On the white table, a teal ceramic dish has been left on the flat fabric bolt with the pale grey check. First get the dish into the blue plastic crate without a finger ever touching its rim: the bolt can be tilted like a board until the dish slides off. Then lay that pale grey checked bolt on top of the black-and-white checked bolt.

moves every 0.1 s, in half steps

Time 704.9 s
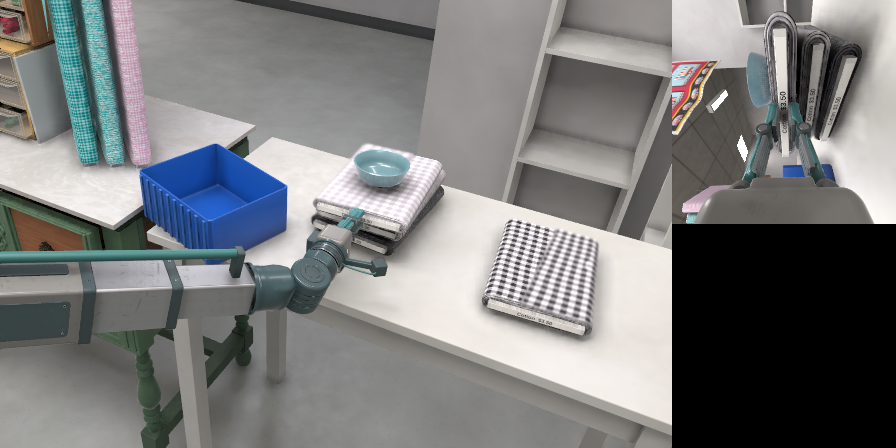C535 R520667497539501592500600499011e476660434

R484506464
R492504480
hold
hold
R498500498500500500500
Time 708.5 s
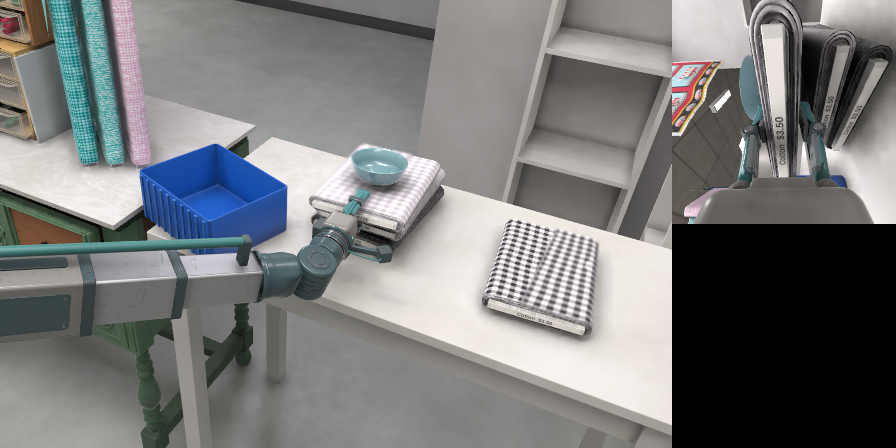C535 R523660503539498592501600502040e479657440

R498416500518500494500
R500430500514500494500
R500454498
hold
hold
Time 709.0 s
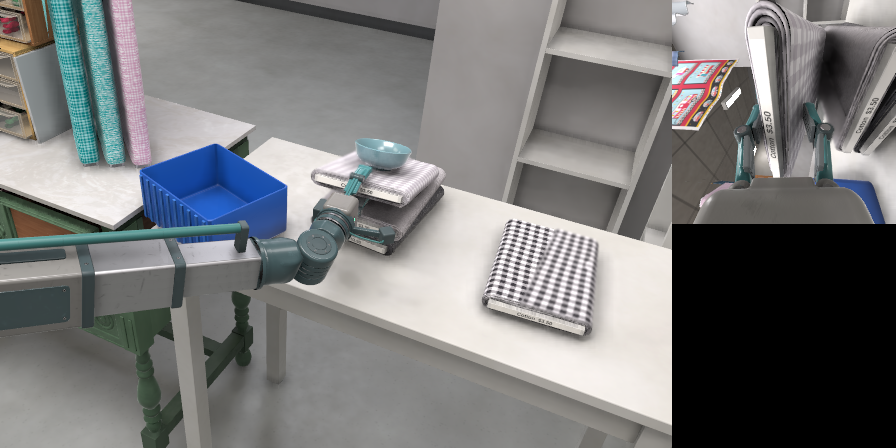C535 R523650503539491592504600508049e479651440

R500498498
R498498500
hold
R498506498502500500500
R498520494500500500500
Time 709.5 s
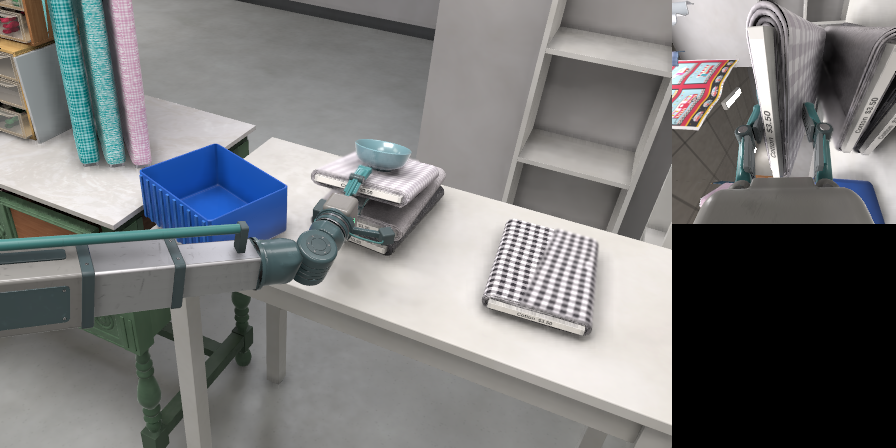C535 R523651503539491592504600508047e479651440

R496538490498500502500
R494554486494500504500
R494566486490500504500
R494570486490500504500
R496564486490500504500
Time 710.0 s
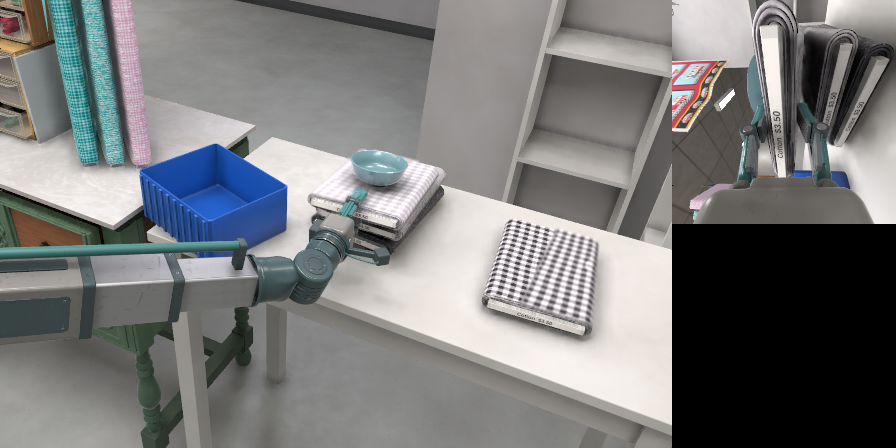C535 R522662500539496592502600503038e478658438

R496554488492500504500
R496534490
R496518494
hold
hold
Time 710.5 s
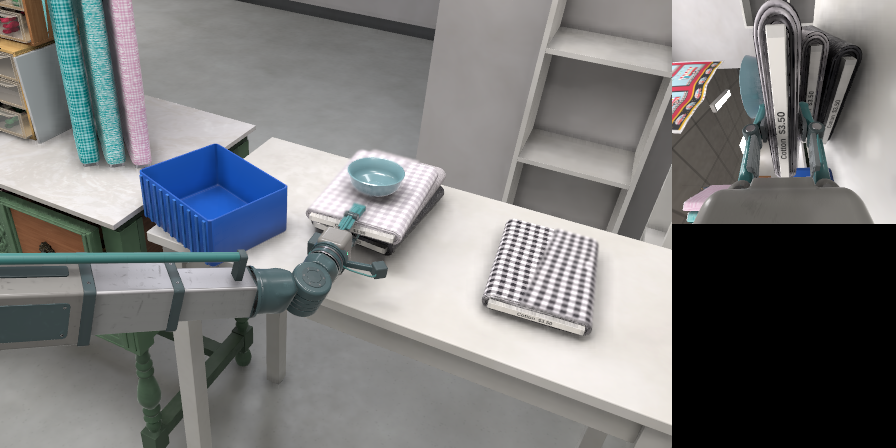C535 R521668499539498592501600502034e477662437

hold
hold
R494498488
R490498480
R490498480
R494498488
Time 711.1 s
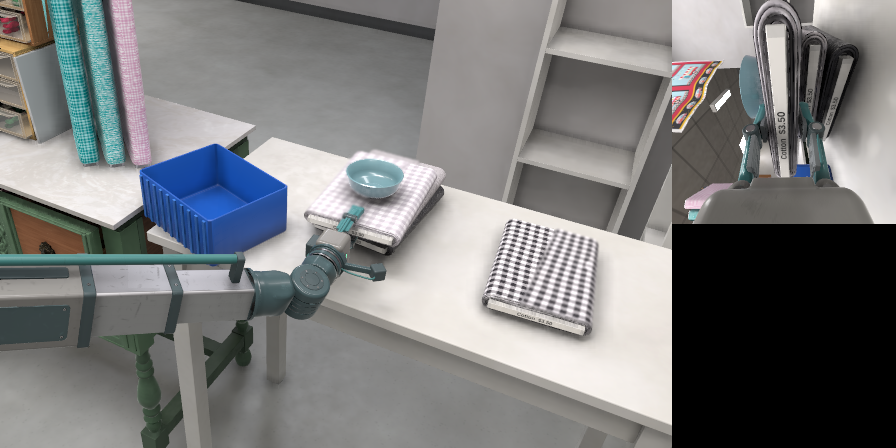C535 R520668497539498592501600501034e476662435

hold
hold
R500502498496500502514
hold
hold
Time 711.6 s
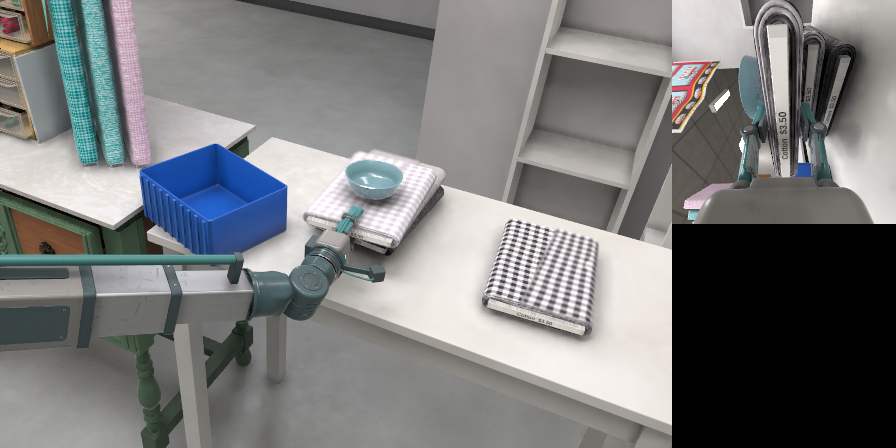C535 R520668496539499592500600501042e476662434

hold
hold
hold
R502500506
R508500518
R514500528
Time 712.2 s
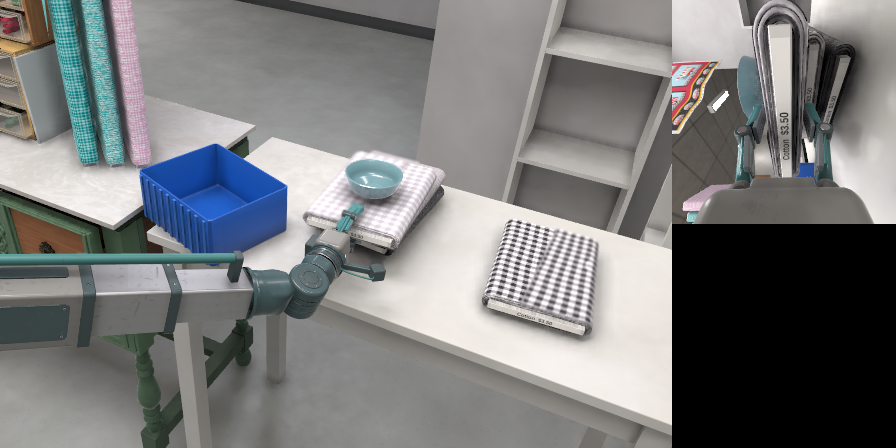C535 R521668497539500592500600500048e476662435

R516500534500498500500
R514500528
hold
hold
hold
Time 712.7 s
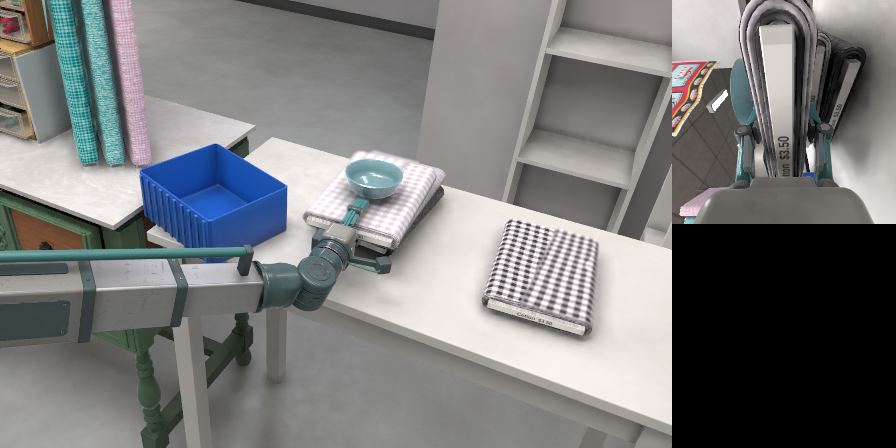C535 R523668502538500592500600500048e479662439

hold
R500500500500500500460
R500500500500500500460
R500500500500500500460
R500500500500500500460
R500498500502500500460
hold
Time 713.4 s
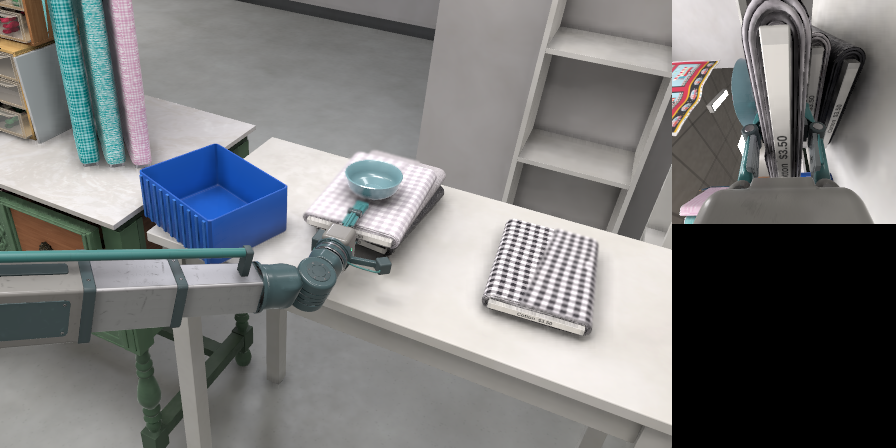C535 R523668502538500592500600500035e479662439

R500490500
R500476500504500498500
R500458500506500498500
R500438500510500496500
R498426500516500494500
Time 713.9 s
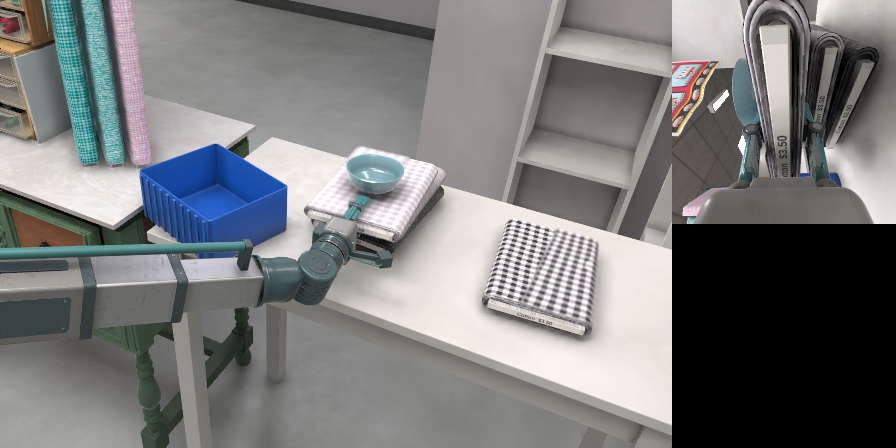C535 R523663502538500592500600500034e479658439

R498424500518500492500
R500432500516500494500
R500444500512500494500
R500462498510500496500
hold
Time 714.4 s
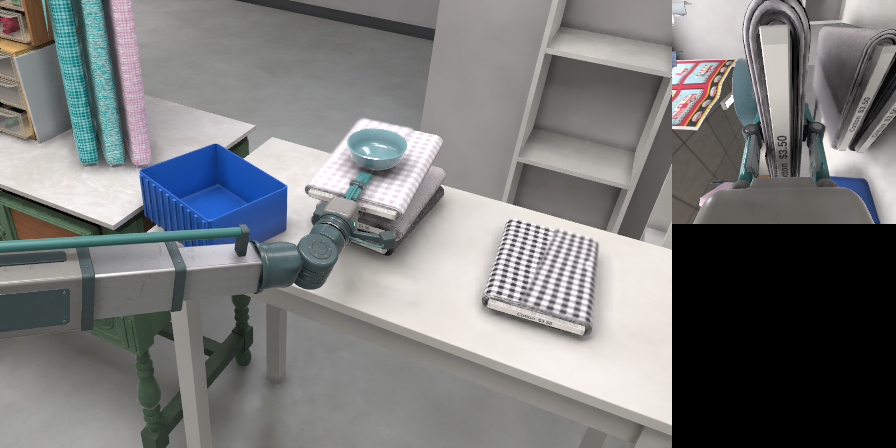C535 R523651502538492592503600508034e479651439

hold
hold
R498494500506500498500
hold
hold
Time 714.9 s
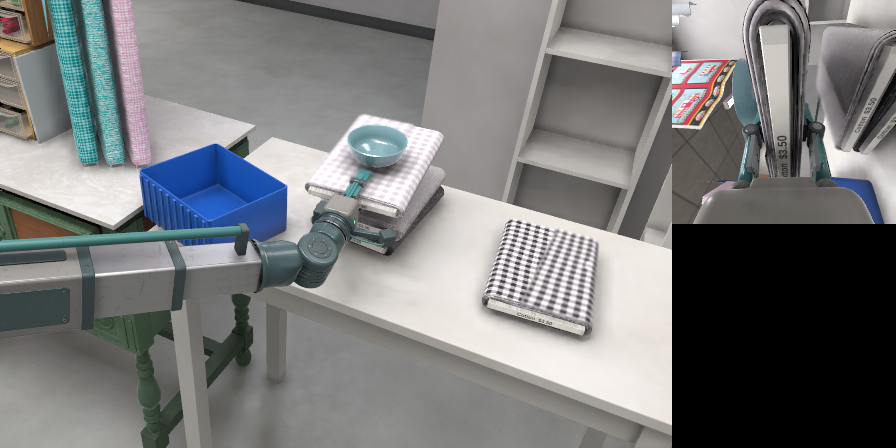C535 R523650502539490592504600509034e479651439

hold
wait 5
R498496476504504498500
R496496452504510498500
R492498414502516500500
R489498388500522500500
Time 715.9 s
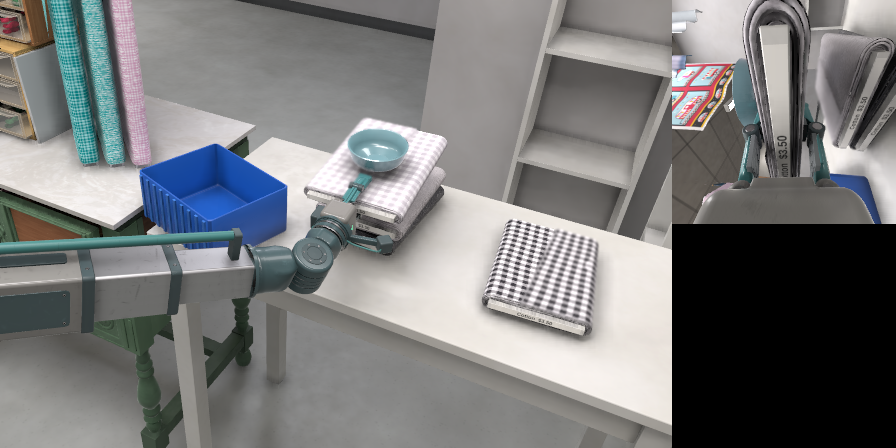C535 R523650496543490590504600509034e476651434

R487500368500524502500
R487498360500526500500
R487500356500528502500
R487500356498528502500
R487500360498528502500
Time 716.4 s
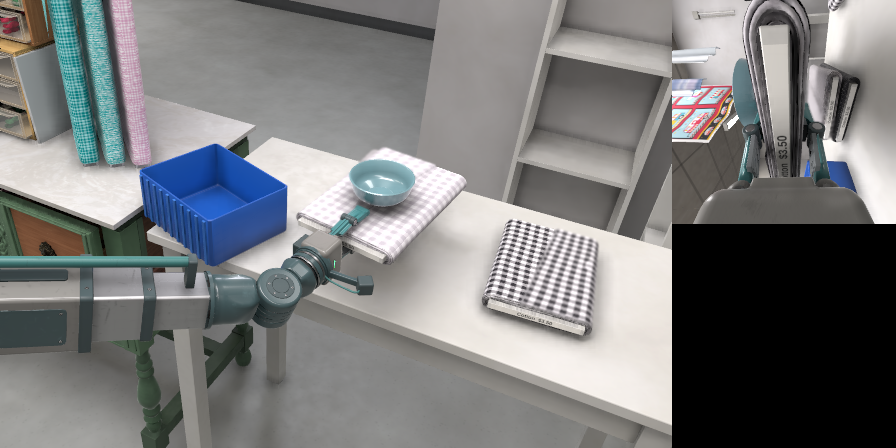C535 R520651468559495581503600505034e463649414

R489500368500524500500
R491500392500520500500
R494500420502516500500
R496498454
R498498478
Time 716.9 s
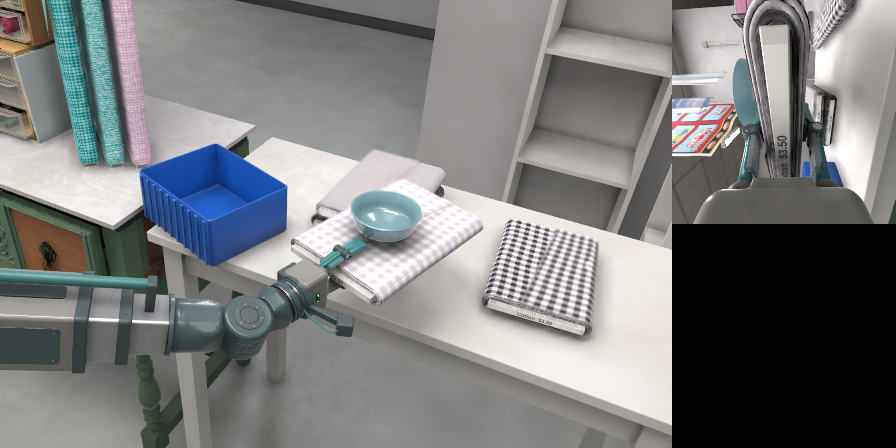C535 R518651447570498572501600502034e454648401

hold
R500496498502500496500
R500496500
hold
B500502500
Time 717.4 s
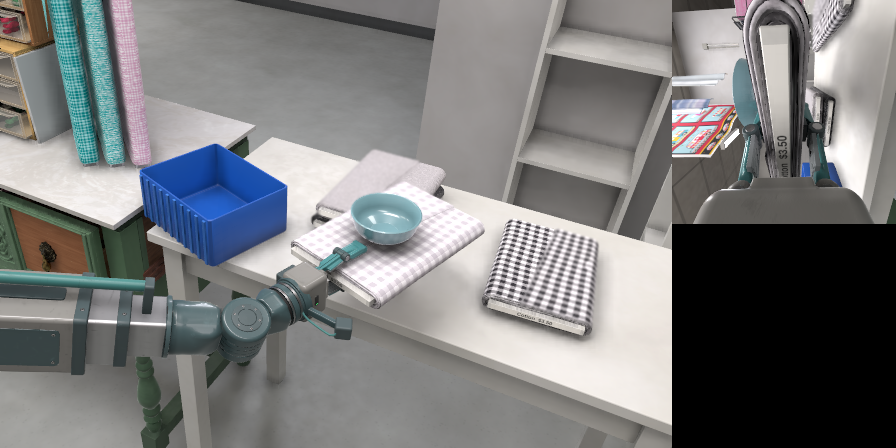C535 R518651446570498571501600502034e454648400

B500508500
B500517500
B500527500
B500536500
B500544500
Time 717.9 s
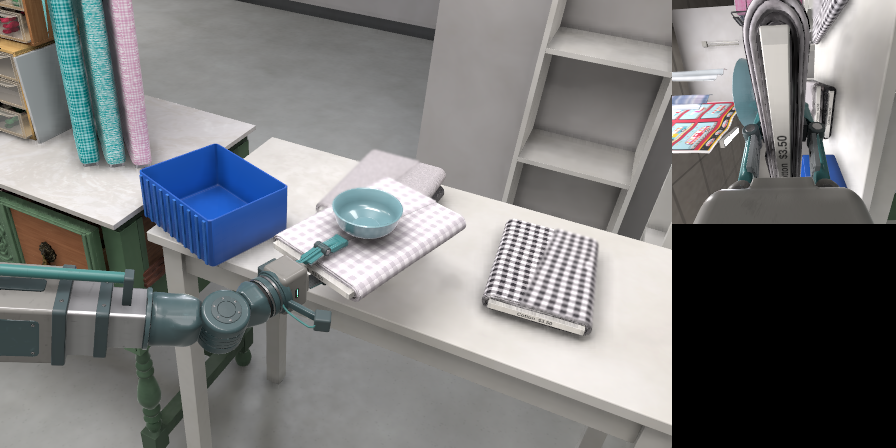C535 R509652450570498571501600502034e444648405

B500550500
B500556500
B500561499
B500565499
B500568500
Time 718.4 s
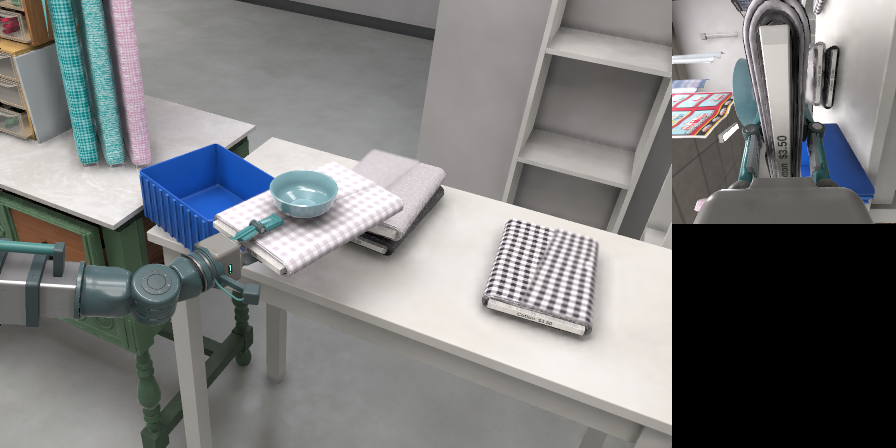C535 R481651463570498571501600502034e417648418

B500570500
B500570500
B500569500
B500567500
B500564499
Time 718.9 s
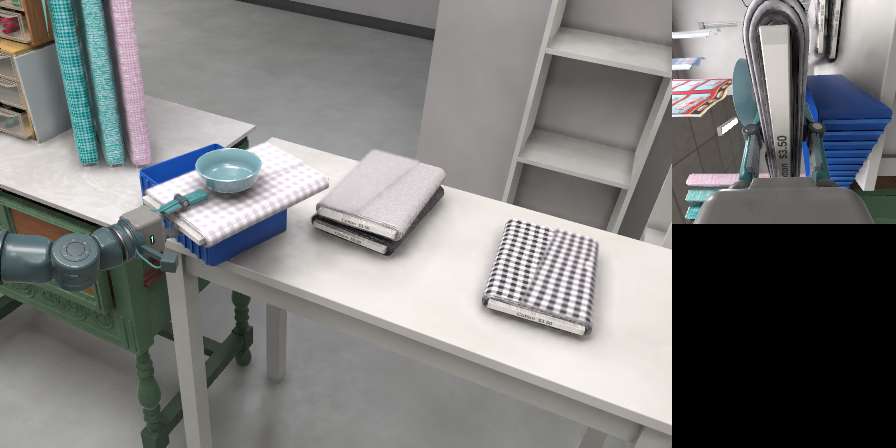C535 R447651480570498571501600502034e383648434

B500559499
B500553500
B500547500
B499540500
B499532500
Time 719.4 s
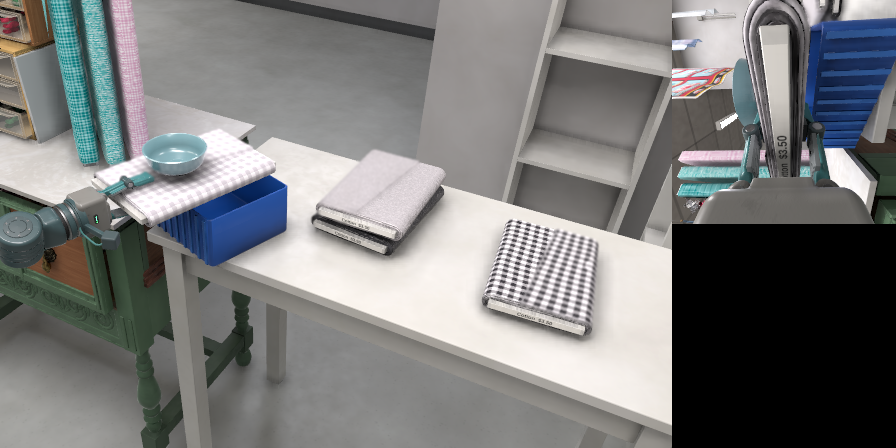C535 R421651491570498571501600502034e357648446

B501523500
B501513500
B499505500
R500496496504500496500
R500496498
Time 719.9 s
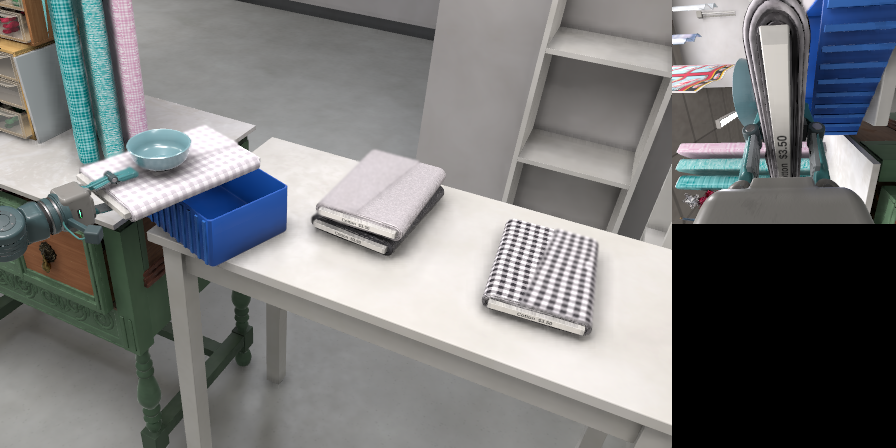C535 R415651493570498571501600502034e351648448

hold
hold
hold
hold
R500498500502500498500
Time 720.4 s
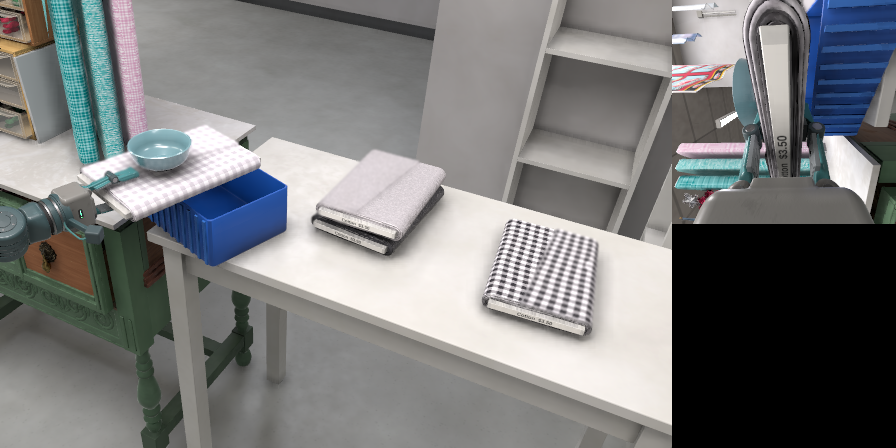C535 R416652494570497571502600502034e351648448

R504496502498500502500
R508494506492498508500
R512492510484498516500
R514494512478498520500
R516496514476500522500
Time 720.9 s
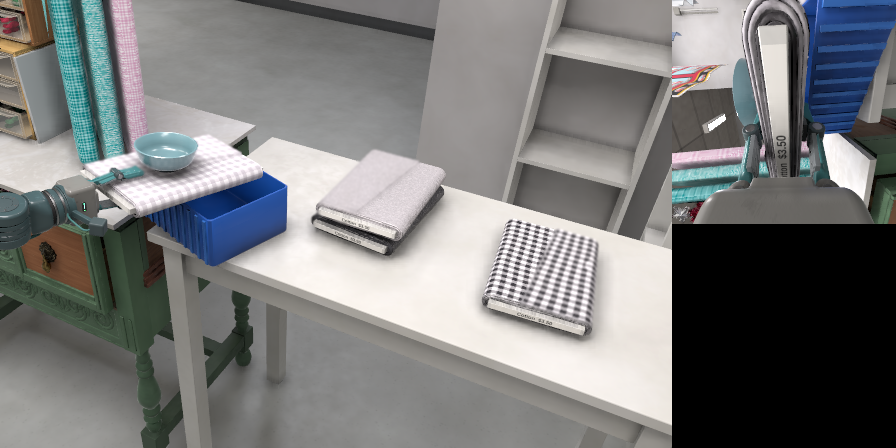C535 R417651495569511571492599492035e354642449

R516498516476500524500
R518500516478502522500
R518498514480502520500
R514496512486502514500
R510494510490500510500
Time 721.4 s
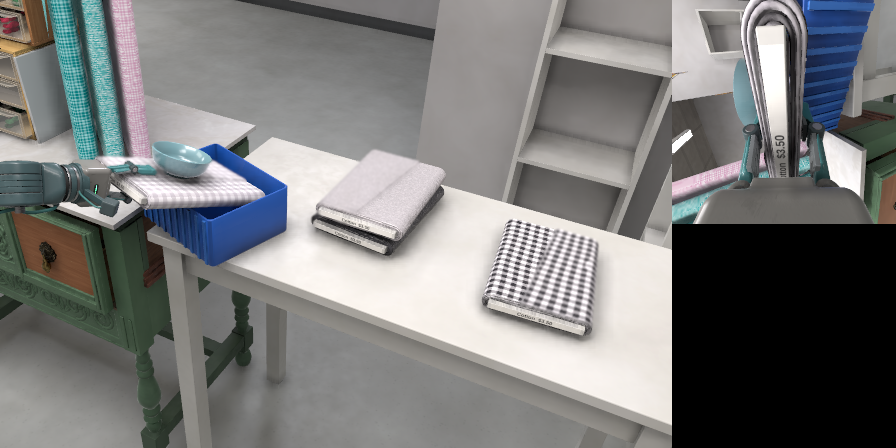C535 R421652498565536567475593474034e359631454

R506494508494500506500
R506494506496500504500
R506494506496500502500
R506492504496500502500
R504492504496500504500
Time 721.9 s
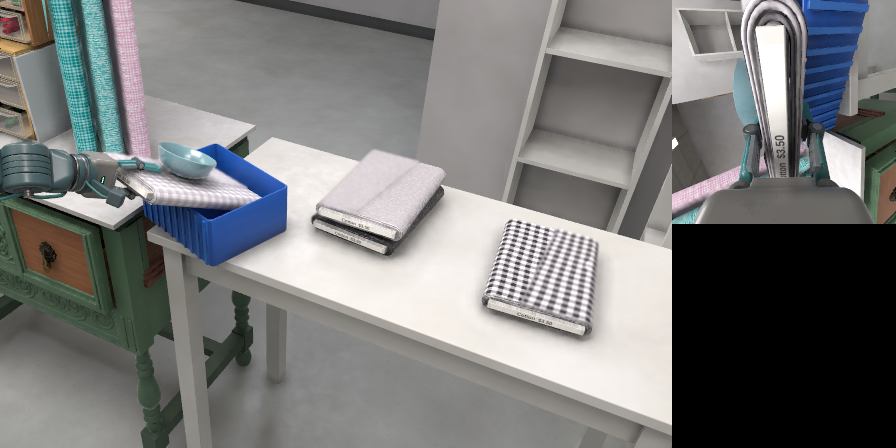C535 R422652500563544564470590469034e362627457

R504492504498500504500
R504492506498500504500
R504494506498500504500
R504494506496500502500
R502494504498500502500
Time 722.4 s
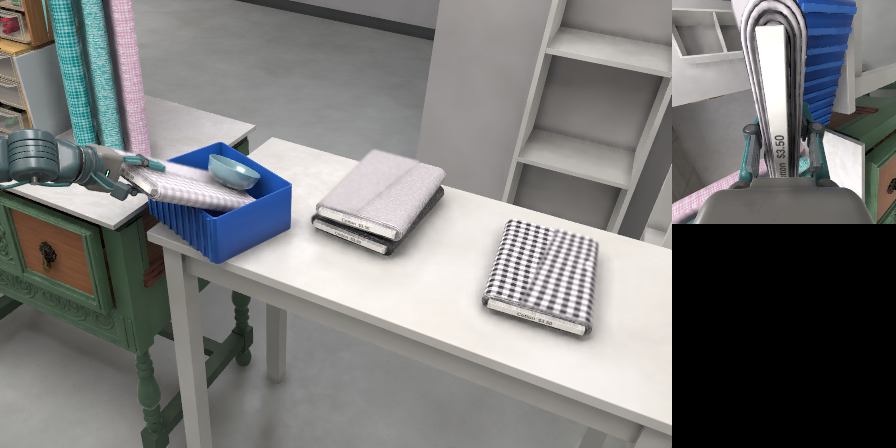C535 R423651501561550562465587464034e365623459

hold
hold
hold
hold
R498492500498498502500
R498484500492500508500
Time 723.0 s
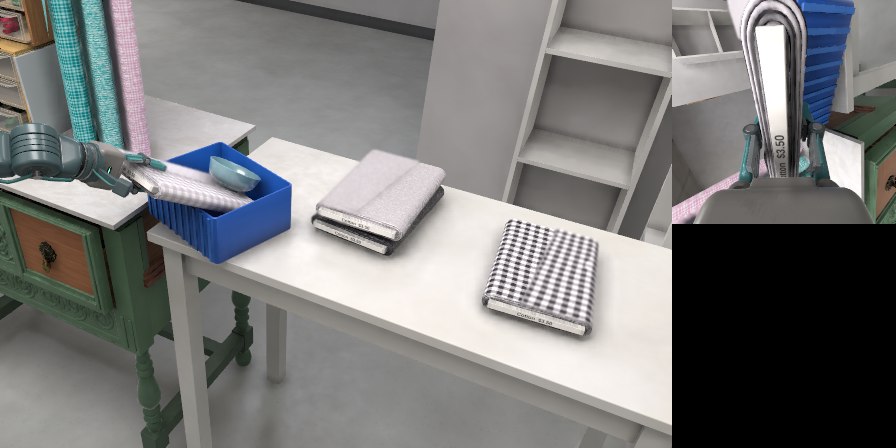C535 R424651501559553560462585462034e366622460

R496478498486500512500
R496472496486500514500
R496470496486500512500
R496468496486500512500
R496468496488500512500
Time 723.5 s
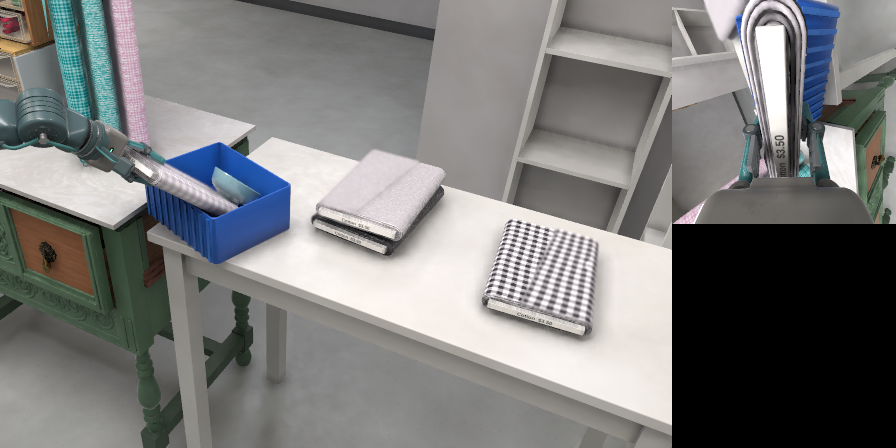C535 R423646501552568552452573452034e369611463

R494464494488498512500
R488458488492498508500
R480450480494500506500
R474444474
R470440468502500498500
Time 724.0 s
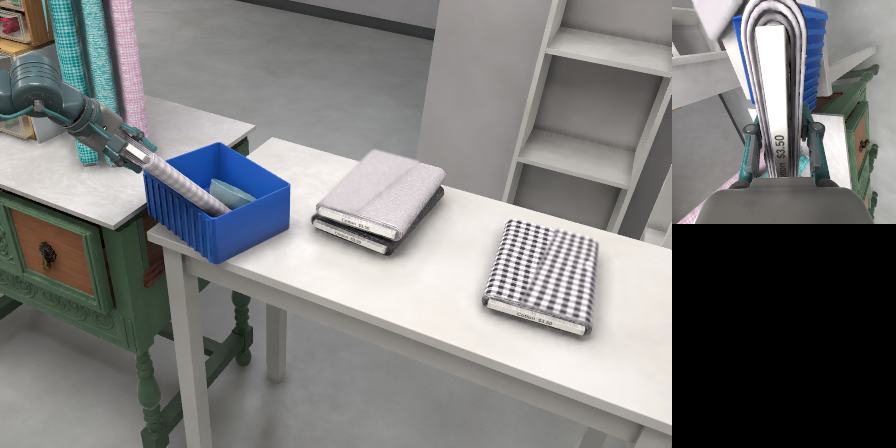C535 R420637498547574548448567447034e370601464

R468438466506500494500
R468440466510500492500
R474450472518500482500
R480464482528500474500
R488476486534500468500
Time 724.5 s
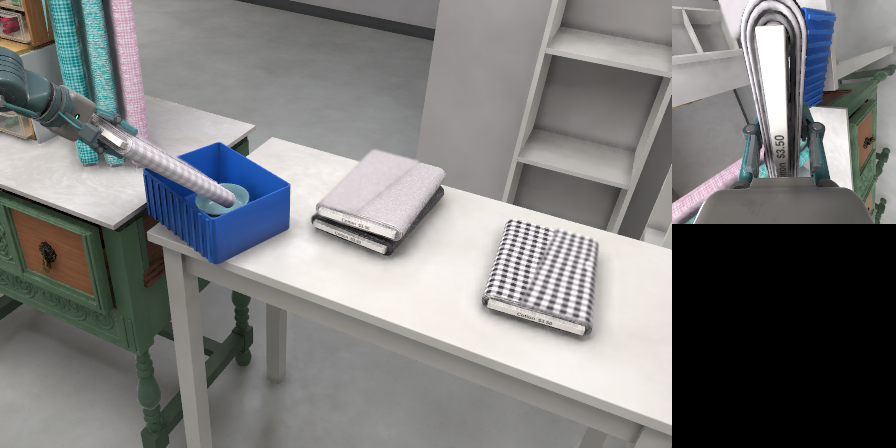C535 R414627492553564555455577454034e362596456

R490482490534500466500
R492486492530500470500
R494490494524502476500
hold
hold
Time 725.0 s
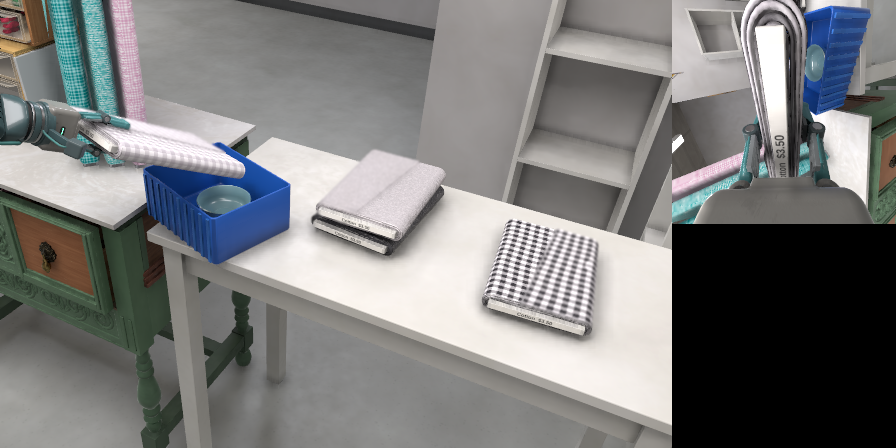C535 R413625491563544564469590469035e354605449

hold
hold
B500499500
B500494500
B500485500
B500474500
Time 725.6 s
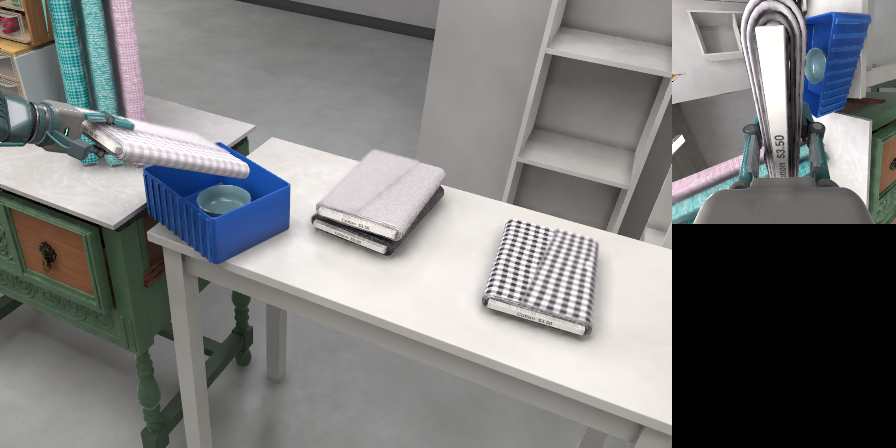C535 R417625489563544564469590469035e356605448

B500463500
R502498498 B501454500
B501446500
B500440500
R500496496502500498500 B500436500
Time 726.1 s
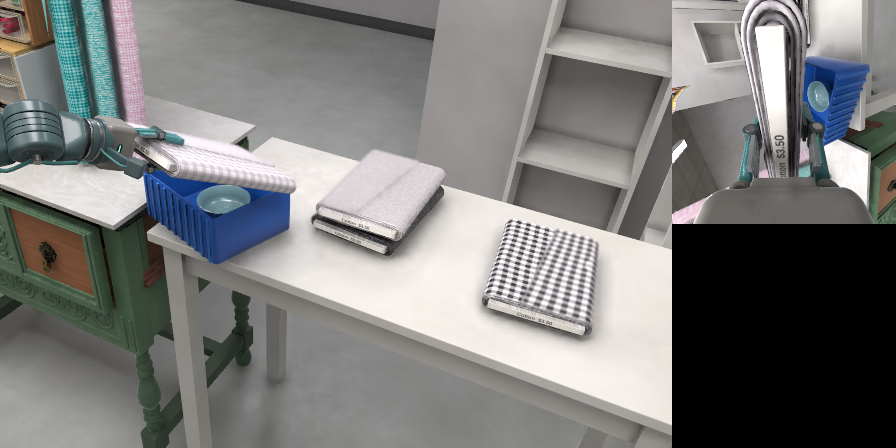C535 R442625477563544564469590469035e379605437

B500433500
B500433500
B500434499
B500437499
B501442500
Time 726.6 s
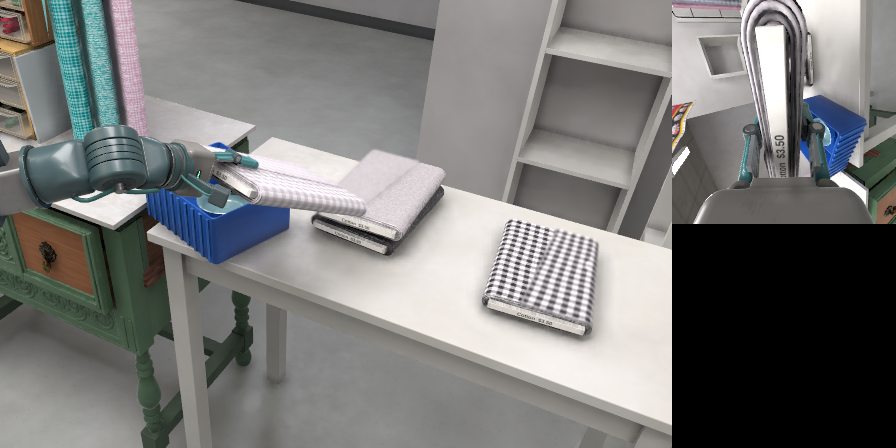C535 R474625461563544564469590468035e412605422

B501449500
B500457500
B500466500
B500476500
B500486500
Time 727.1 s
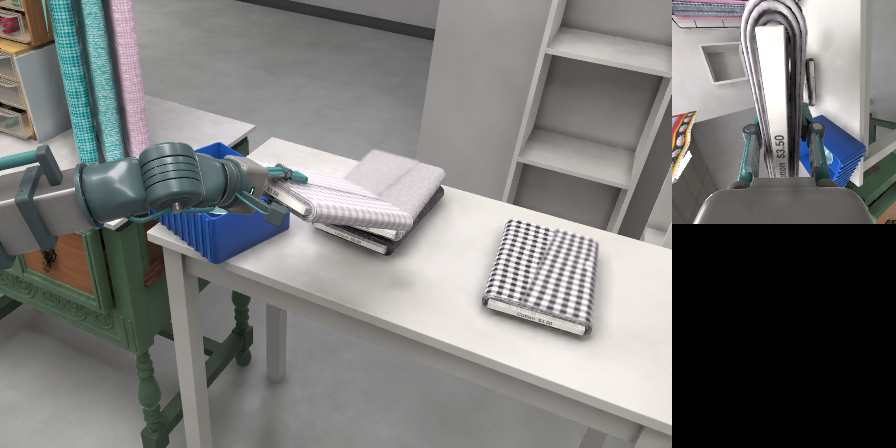C535 R492625453563544564469590468035e431605412

hold
hold
hold
hold
hold
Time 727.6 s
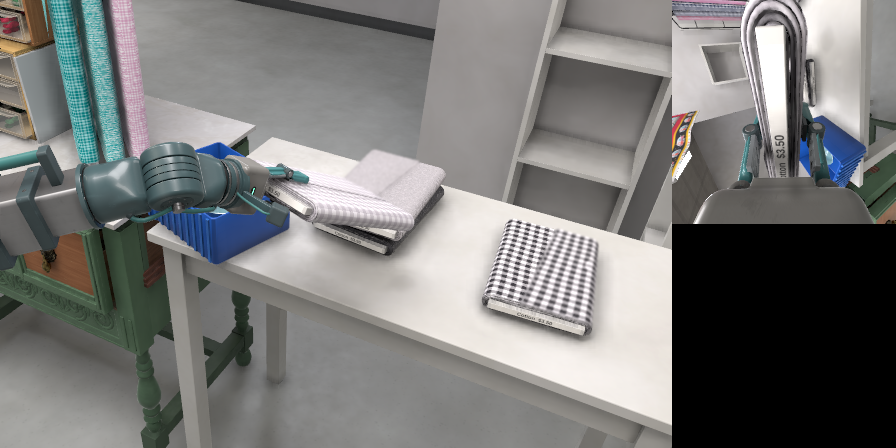C535 R492625453563544564469590468035e432605412

hold
hold
R522506498504498496500
R548514498508494494500
R584526498510492490500
R608536497512490488500
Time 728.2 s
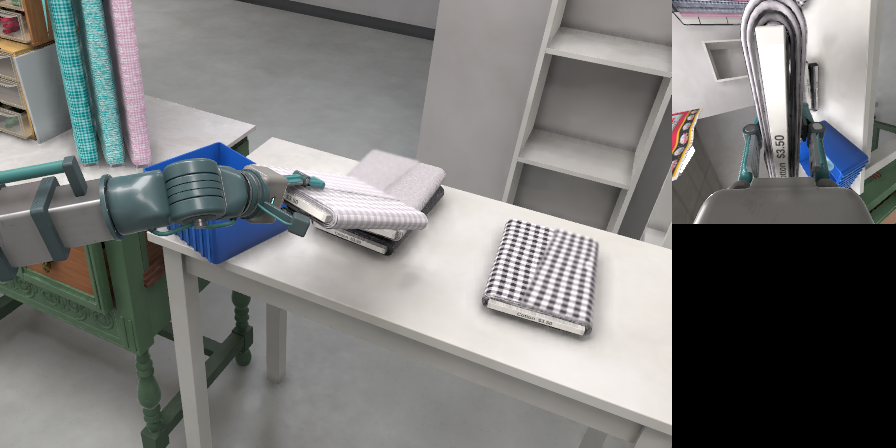C535 R501628453562540568473591470035e439608411

R624542497514488486500
R628544497516488488500
R630544495516488488500
R630542497516488488500
R630542497516488488500
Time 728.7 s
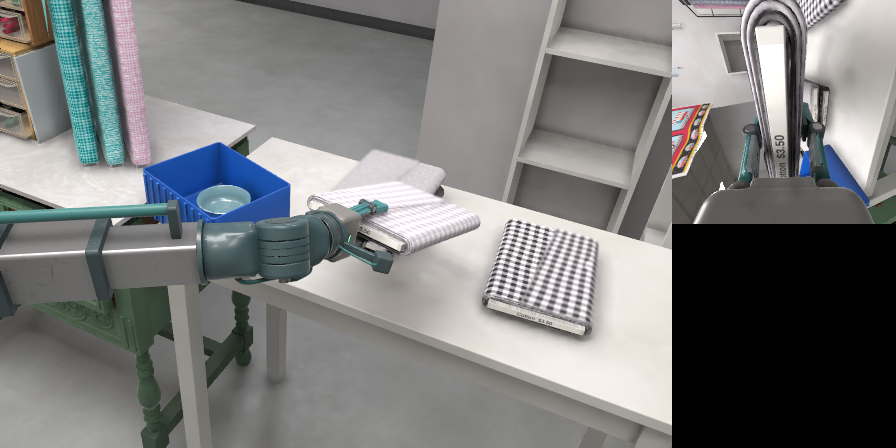C535 R527637453558529577483596477035e467621407

R630544497516488488500
R630544497516488488500
R630542495516488488500
R630542495516488488500
R630542497518486490500
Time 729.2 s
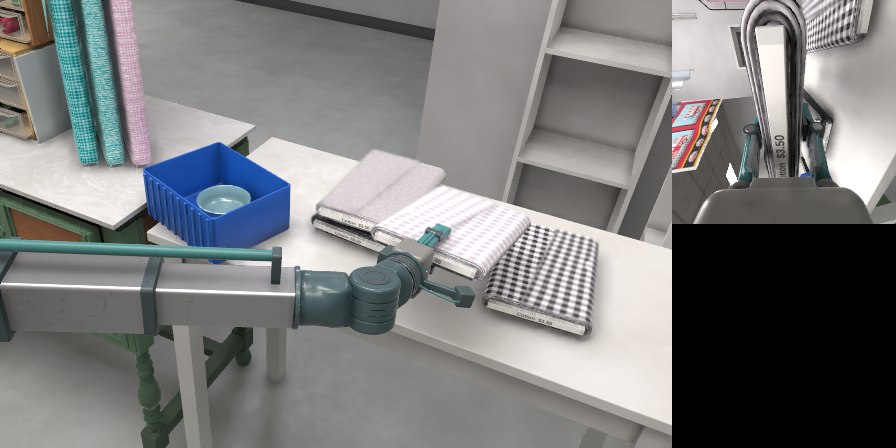C535 R554647452551517584492599486035e497635403

R630544497518486490500
R630544497518488490500
R630546495516488490500
R628546497516488492500
R626550497514488494500
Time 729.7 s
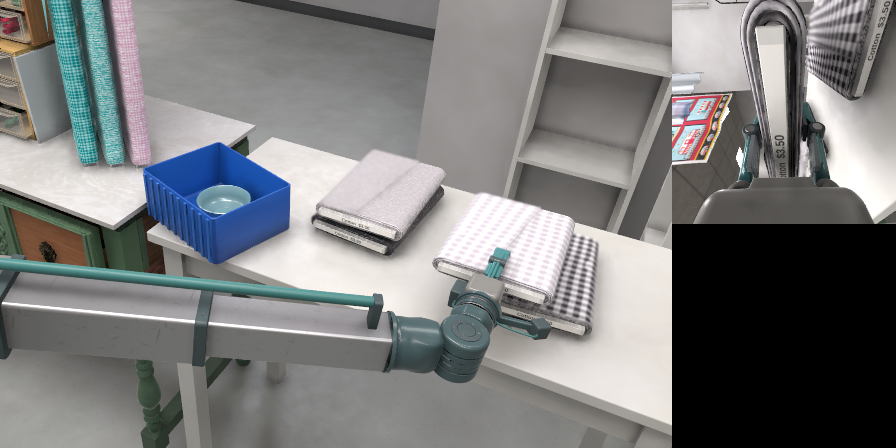C535 R581657452543505590498600495035e528650400

R620552497512488494500
R600546497510490496500
R574538498
R544520498506496498500
hold
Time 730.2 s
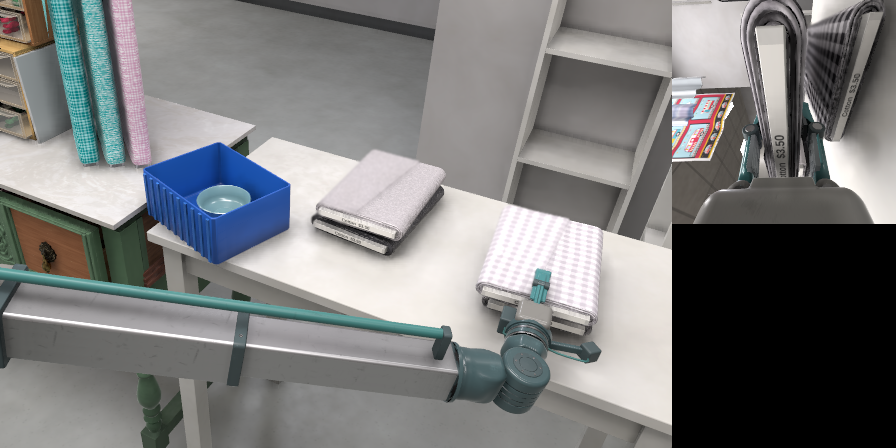C535 R598665451538501593500600499035e551661398

hold
hold
hold
R506514500
R514534500506500498500
R518552500
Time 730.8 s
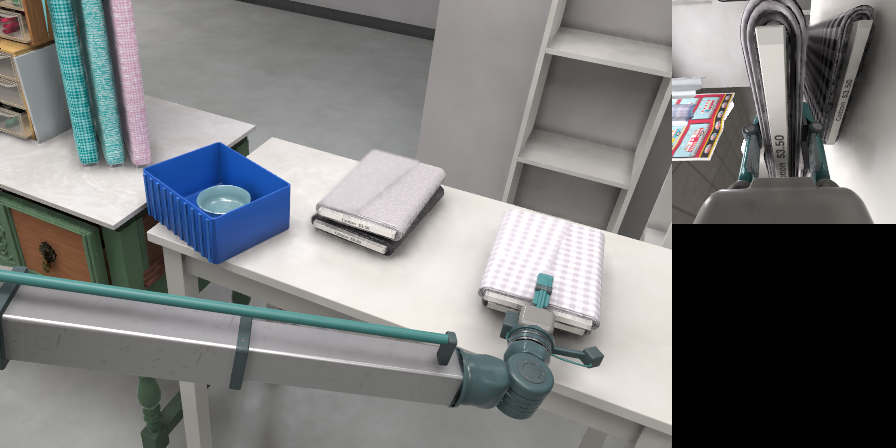C535 R600669451538500593500600500035e553663398

R516560500506500498500
R510550500
R504536500
R500520500
hold
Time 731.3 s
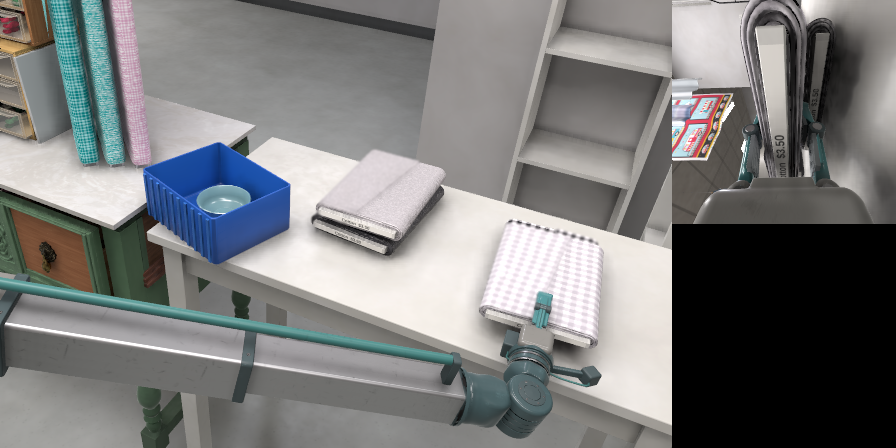C535 R602678451538498593501600502035e556673398

hold
hold
R500500500498500500515
hold
hold
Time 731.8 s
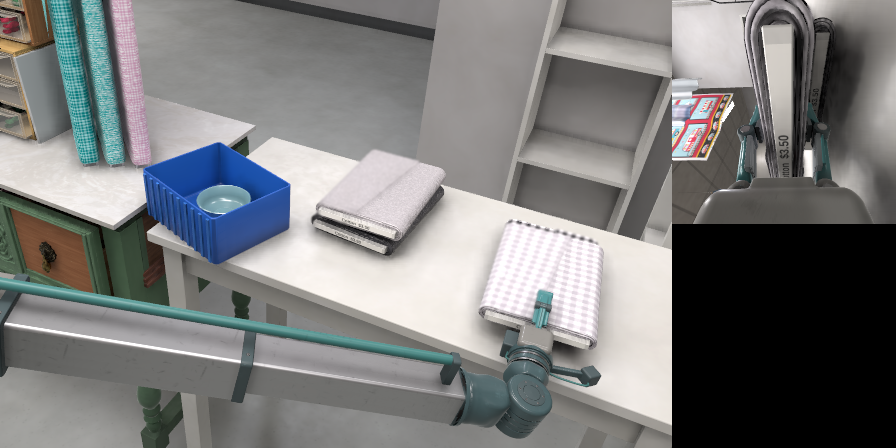C535 R602677451538499593501600501048e556673398

hold
R498502496
R492500480
R484500462
R478500444498500502500
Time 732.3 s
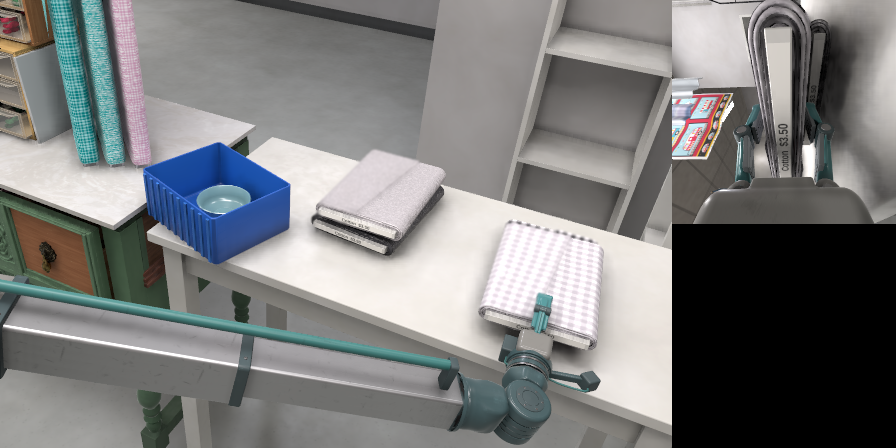C535 R600678447538499593501600501050e555673395

R474502436
R474500438
R478502444
R486500464
hold
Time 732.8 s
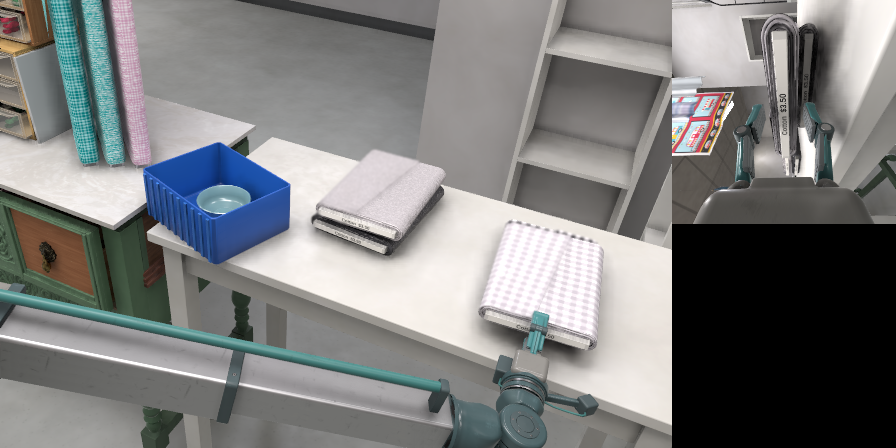C535 R596678437538500593500600500050e550673385

R498500494
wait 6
R500502500
hold
hold
hold
R500500500500500500460
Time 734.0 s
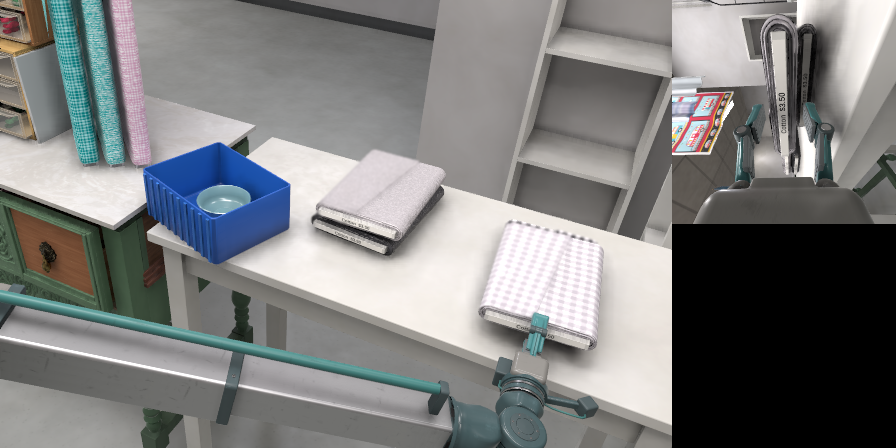C535 R596678436538500593500600500050e550673384

R500500500500500500460
R500500500500500500460
R500500500500500500460
R500500500500500500463
hold
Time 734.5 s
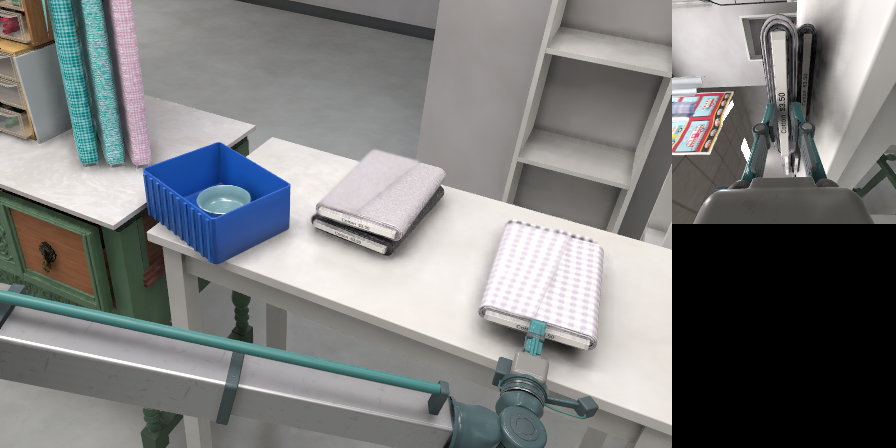C535 R596678436538500593500600500013e550673384

hold
R500500500
R500498502
R504492510
R508486522
